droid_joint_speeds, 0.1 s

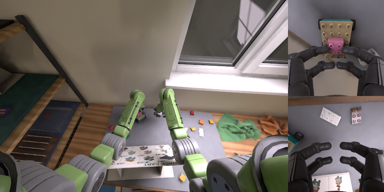R joints -5 -8 53 53 139 119 -117, 508 -164 109, 0 0 -100, -16 -99 0, 16, tips 18 -16 131, 18 16 131, -18 16 131, -18 -16 131. L joints -22 17 17 62 27 -107 0, 565 31 86, 16 6 -98, -55 83 -4, 25, tips 19 19 130, 18 -22 130, -18 -9 126, -18 9 126. Torso joints 815. Base. Camera 108 -5 875, 61 -3 -79, -5 -100 0

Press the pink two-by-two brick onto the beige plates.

[0.00, -0.02, 0.01, 0.01, 0.00, 0.00, 0.00, 0.87, 0.000, 0.000, 0.000, 0.000, 0.000, 0.000, 0.000, 0.000, 0.000, 0.000, 0.000, 0.000, 0.00, -0.01, 0.01, 0.02, 0.00, -0.01, 0.01, 0.92, 0.000, 0.000, 0.000, 0.000, 0.000, 0.000, 0.000, 0.000, 0.000, 0.000, 0.000, 0.000, 0.001, 0.000, 0.000, 0.00]
